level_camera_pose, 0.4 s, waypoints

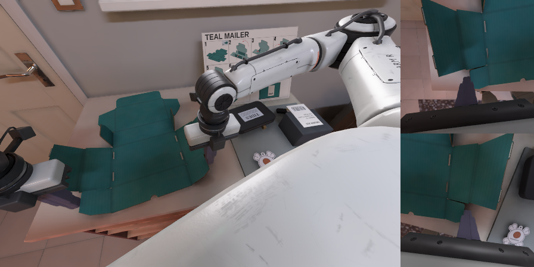R 30 424 231, 1 100 0, 94 -1 34, 0. L -338 423 100, 0 100 -1, 94 1 34, 0. Base. Head -31 52. Camera 1333, 0 78 62, 100 0 0
R507606308501600500594499534000 L415606275500600499594501534000 B500500500 E500500

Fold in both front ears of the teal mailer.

R512613309500600500594500534000 L411613273500600500594500534000
